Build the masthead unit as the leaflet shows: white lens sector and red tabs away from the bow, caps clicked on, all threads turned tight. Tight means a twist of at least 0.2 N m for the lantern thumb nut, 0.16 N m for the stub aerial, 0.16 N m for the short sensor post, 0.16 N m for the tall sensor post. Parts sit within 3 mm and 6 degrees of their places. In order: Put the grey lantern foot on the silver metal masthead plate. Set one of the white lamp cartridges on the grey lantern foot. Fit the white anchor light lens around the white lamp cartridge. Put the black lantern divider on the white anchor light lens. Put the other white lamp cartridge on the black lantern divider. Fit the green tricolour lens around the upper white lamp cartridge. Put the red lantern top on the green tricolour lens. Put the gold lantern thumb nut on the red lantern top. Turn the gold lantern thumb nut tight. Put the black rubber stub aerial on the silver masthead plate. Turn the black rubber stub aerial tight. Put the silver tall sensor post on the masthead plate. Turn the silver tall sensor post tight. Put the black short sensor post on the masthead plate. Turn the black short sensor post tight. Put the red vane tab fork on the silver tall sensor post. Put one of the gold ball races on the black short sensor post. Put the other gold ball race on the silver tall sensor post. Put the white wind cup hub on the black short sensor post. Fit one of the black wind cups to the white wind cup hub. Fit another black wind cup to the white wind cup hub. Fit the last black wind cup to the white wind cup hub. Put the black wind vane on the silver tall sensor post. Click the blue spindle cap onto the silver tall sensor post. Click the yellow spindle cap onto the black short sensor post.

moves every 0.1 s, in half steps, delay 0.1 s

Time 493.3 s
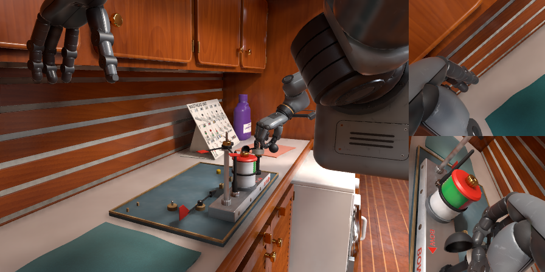C511 R554561499475597502416479450000t517537607i524551609m506545567r487542559e649467483 L455498361500600500586500450096t517513622i529394623m506393625r482393621e538454282

hold
R500500500
hold
R500496500
R500482500
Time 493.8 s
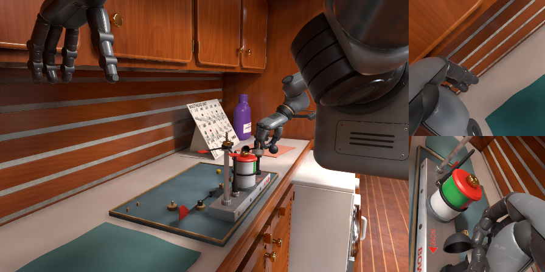C511 R554561499475597502416479450000t517537607i524551609m506545567r487542559e649467483 L455498361500600500586500450096t517513622i529394623m506393625r482393621e538454282

R499466501
R500460503
R499466504
R497480503
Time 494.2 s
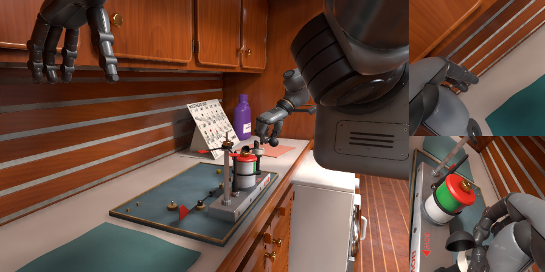C511 R554555500475597503416479450000t517537607i524551609m506545567r487542559e651466480 L455498361500600500586500450096t517513622i529394623m506393625r482393621e538454282

R499494501
hold
hold
R501512499498500493500
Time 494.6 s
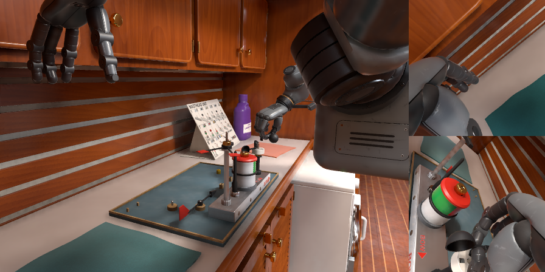C511 R554553500475597502416479450000t517537607i524551609m506545567r487542559e651465479 L455498361500600500586500450096t517513622i529394623m506393625r482393621e538454282

R503526497497498486500
R503532497
R501530499
R500520500
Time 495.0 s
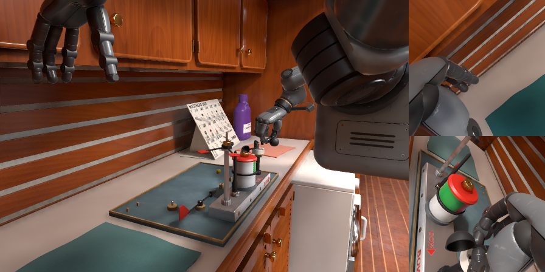C511 R555557500481598501415484450000t517537607i524551609m506545567r487542559e648465482 L455498360500600500586501450096t517513622i529394623m506393625r482393621e538454282

R500510500500500500500
R501506499
R501506499
R500506500
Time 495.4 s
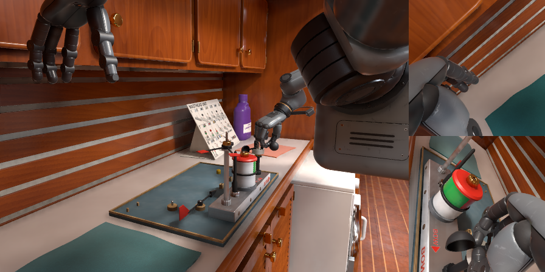C511 R555560500481598501415484450000t517537607i524551609m506545567r487542559e647466484 L455498361500600500586500450096t517513622i529394623m506393625r482393621e538454282

hold
R500502500
hold
R500500500
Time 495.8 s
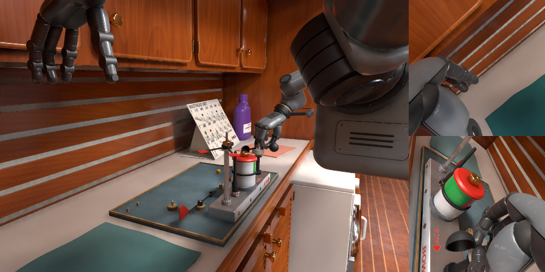C511 R555561500481598501415484450000t517537607i524551609m506545567r487542559e647466484 L455498361500600500586500450096t517513622i529394623m506393625r482393621e538454282

hold
hold
R500504500497500497500
R499508501496500493500
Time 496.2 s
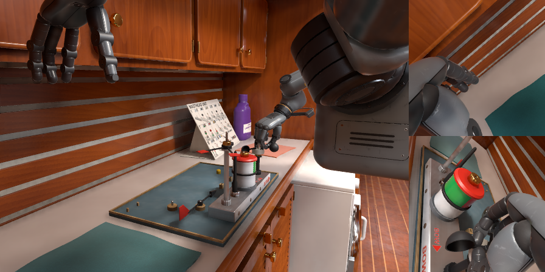C511 R555561500481598501415484450000t517537607i524551609m506545567r487542559e647466485 L455498361500600500586500450096t517513622i529394623m506393625r482393621e538454282

R499510501496500493500
R499510499
R500508500
R500506500
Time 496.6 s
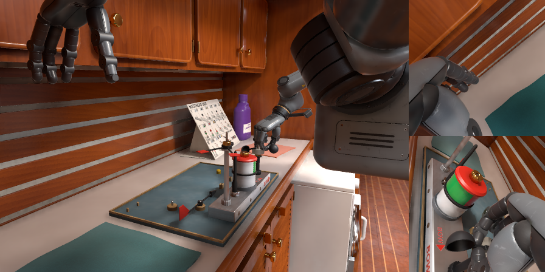C511 R554563500485599498414486450000t517537607i524551609m506545567r487542559e645467487 L455498361500600500586500450096t517513622i529394623m506393625r482393621e538454282

R501504499
hold
hold
R502502504500482500500
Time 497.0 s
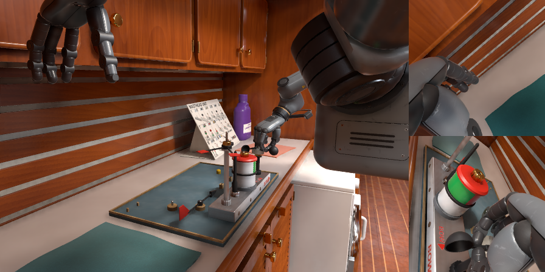C511 R555564500485599498414486450000t517537607i524551609m506545567r487542559e645467487 L455498361500600500586500450096t517513622i529394623m506393625r482393621e538454282

R503500508500462500500
R503500511500448500500t502504499m500499501r500500501
R503502514500442500500t502504498r500501500
R501502517500434497500t502505498i500496498m500500499r500500499
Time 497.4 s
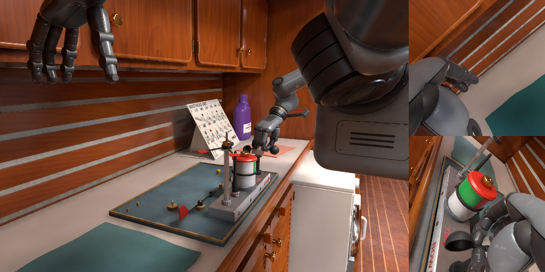C511 R555564501485599495429486432000t517537607i524551609m506544567r487542560e641469491 L455498360500600500586501450096t517513622i529394623m506393625r482393621e538454282

R499500518500428497500m500501498r500501498
R496500519500424500500t502506497i500495497m500500497r500501498
R495502517500424500500i500494497m500500498r500501498
R491500516500424497500
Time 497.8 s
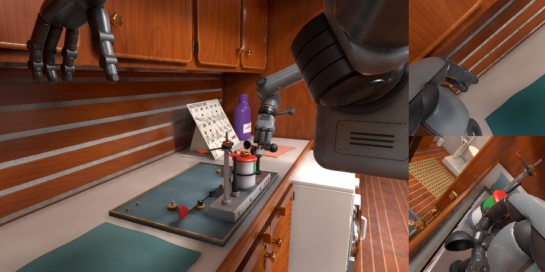C511 R556564504490599488472486405000t517537607i524552609m506545565r486543558e629474501 L455498361499600500586501450096t517513622i529394623m506393625r482393621e538454282

R489500515500426497500m500501499
R489500512501430499500
R489502509501436499500e441512516
R488500507501444499500
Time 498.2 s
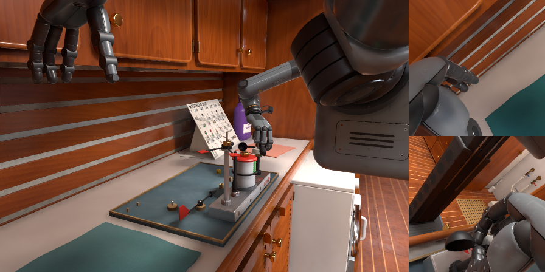C511 R554564507498599484525485404000t517537607i524551609m506545564r486543557e615479507 L455498361499600500586501450096t517513622i529394623m506393625r482393621e538454282

R490500505501456499500
R494502503501476499500
hold
R500500500501498501500
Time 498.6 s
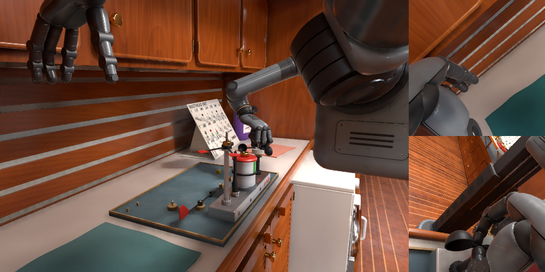C511 R553564508503599485554485417000t517537607i524551609m506545564r486543557e607480509 L455498361500600500586500450096t517513622i529394623m506393625r482393621e538454282

Rt502505498i500495497
Rt502503499i500497498
Rt501502500i500498499m500500501r500500501
Rt500501500i500499500r500500501
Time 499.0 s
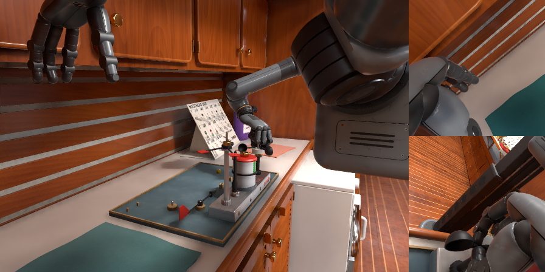C511 R553564508503599485555486418000t517537607i524551609m506545564r486543557e607480509 L455498361500600500586500450096t517513622i529394623m506393625r482393621e538454282

Rt500500499i500499500m500500499r500500499
Rt500499500i500501500m500500499r500500499
Rt500498499i500502499
Rt500498500i500503500
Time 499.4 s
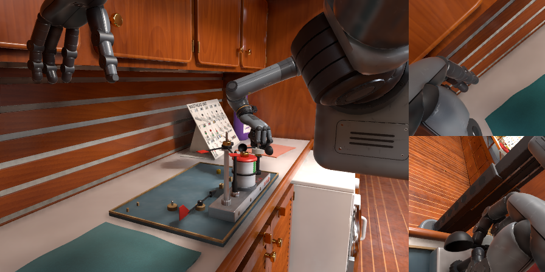C511 R553564508503599485555486417000t517536607i524552609m506545563r486543557e607480509 L455498361500600500586500450096t517513622i529394623m506393625r482393621e538454282

Rt500495500i500506500m500500501r500500501
Rt500495500i501508500m500499505r500499505
Rt500497500m500498507r500497507
Rm500499508r500498507
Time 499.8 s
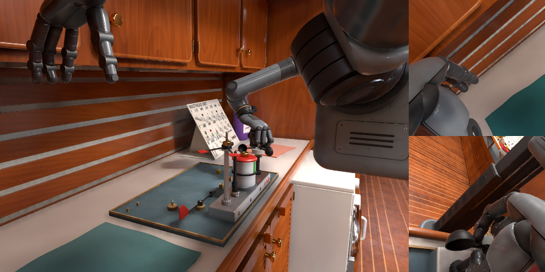C511 R552564508503599485555486417003t517532607i525558609m506545565r487543558e607480509 L455498361500600500586500450096t517513622i529394623m506393625r482393621e538454282

Rm500500506r500499505
Rr500500503
R500498500m500500502
R500480500r500500501
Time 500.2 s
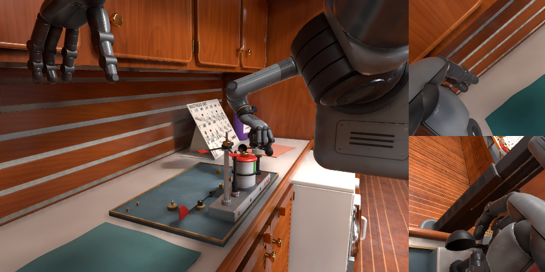C511 R553564508503599485555486417006t517530607i525562609m506544574r487540566e607480509 L455498361500600500586500450096t517513622i529394623m506393625r482393621e538454282

R500460500t500498500i500503500m500500501
R501448499t500492501i501508500
R501450499t500487500i501513500
R499468499t500486502i501514502
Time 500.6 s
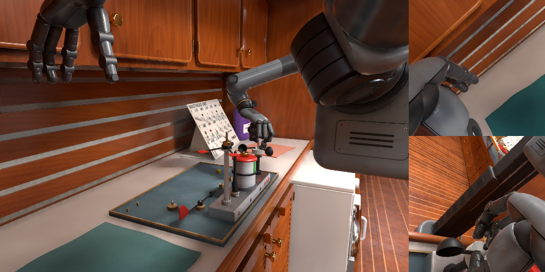C511 R553557508503599485555486417010t517528607i526565609m506544575r487540567e609478508 L455498361500600500586500450096t517513622i529394623m506393625r482393621e538454282

R500490500
hold
hold
hold
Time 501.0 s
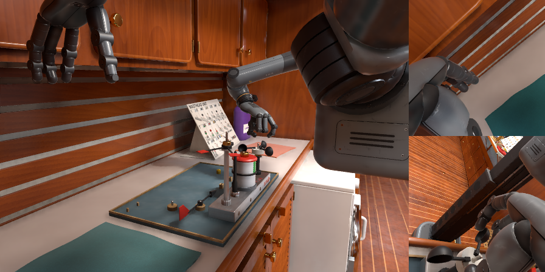C511 R553553508503599485555486418030t517514609i527579611m506544575r487540567e610477508 L455498361500600500586500450096t517513622i529394623m506393625r482393621e538454282

Rt500498503i500503504
Rt500492509i501511511
Rt500483513i501519513
Rt500477509i502521507
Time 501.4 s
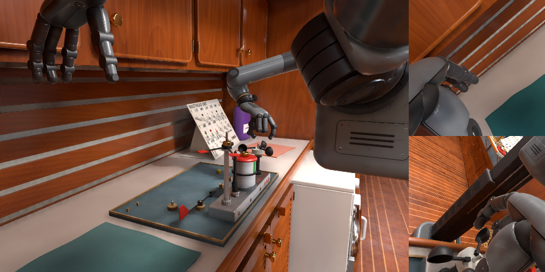C511 R553553508503599485555486417040t517509616i527587620m506544575r487540567e610477508 L455498361500600500586500450096t517513622i529394623m506393625r482393621e538454282

Ri501511502
Ri501506500
Rt500496499
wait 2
R476494494t500502501i499493502
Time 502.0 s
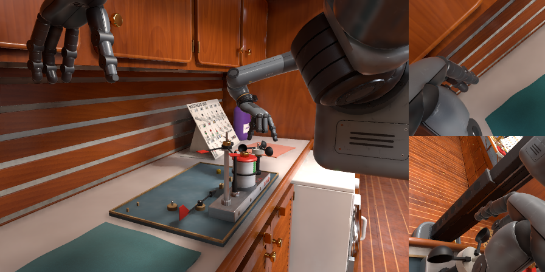C511 R553553508503599485555486417071t516487622i529605624m506544575r487540567e610477508 L455498361500600500586500450096t517513622i529394623m506393625r482393621e538454282

R449494488503502500500t501507502i499487502
R423506480504502501500t500511502i498485501
R406522475504502501500t500511501i499489500e422516507
R397530472506502500500t500512500i499491499e411518502
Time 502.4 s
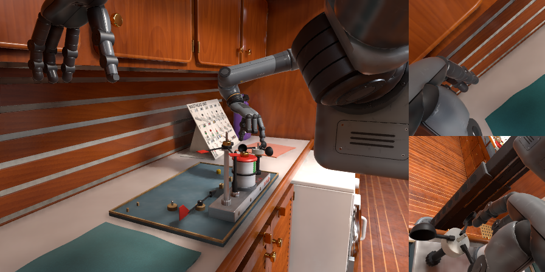C511 R541554505502599487554488417055t517496624i528590625m506544575r487540567e603479509 L456498361499600500586501450096t517513622i529394623m506393625r482393621e538454282

R394532470507504501500t500510500i499490500e408522496
R395534460506504503500t500511500i499489500e411528490
R399536450506504503500t500511500i499488500e412526483
R409538437506502503500t500509500i499489500
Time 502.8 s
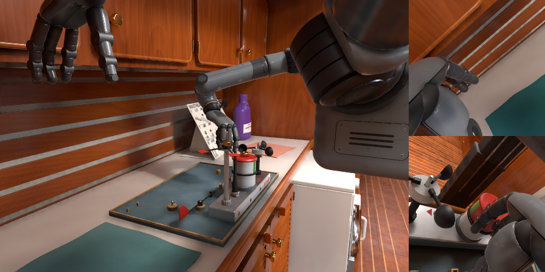C511 R518561498502600491552491415035t517509624i526578625m506544575r487540567e583484508 L455498361499600500586500450096t517513622i529394623m506393625r482393621e538454282

R418538426506502503500t500508500i500494500
R432538412506502503500t500507500i500497500
R444536404506504503500t500498500i500498500e448518476
R457534397506504503500t500502499i499494499m500500499r500500499e455508475
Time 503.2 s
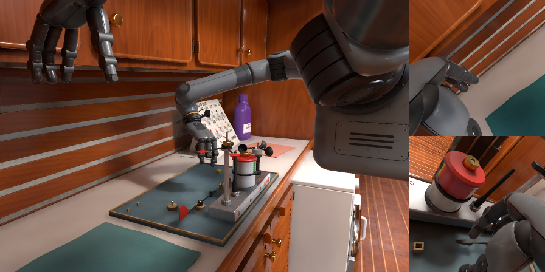C511 R501569481502600495550494414021t517519624i526570625m506544575r487540567e567490503 L455498361500600500586500450096t517513622i529394623m506393625r482393621e538455282

R467534392504502504500t500503500i500499500m500500501r500500501e457508476
R472532395504502504500t500506500i500501500m500500501r500500501
R474532399504502501500t500502500i500501500m500500501r500500501
R476528417504502501500t500503500i500502500
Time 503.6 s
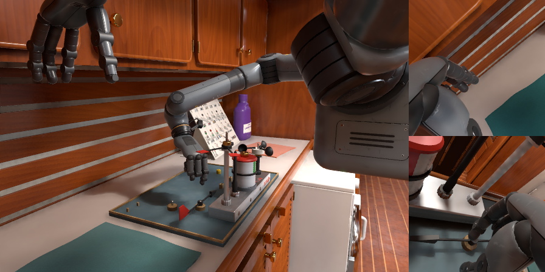C511 R494576459501600499549498413018t517522624i525568625m506544575r487540567e557492498 L455498361500600500586500450096t517513622i529394623m506393625r482393621e538454282

R482526440503502503500i500501500m500500499e474510478
R493516466e485500489
R498504490e496500496 Le500502500
hold
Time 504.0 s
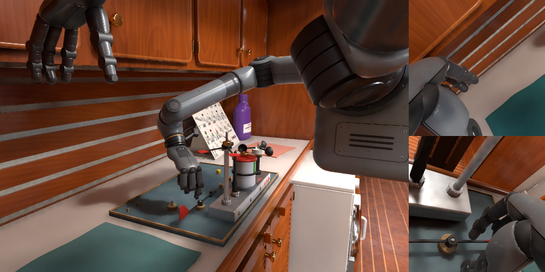C511 R491581448500600501548501412016t517524624i526569625m506544575r487540567e550495493 L455498360500600500586500450096t517513622i529394623m506393625r482393621e538455282

hold
hold
R500500500
R511506500
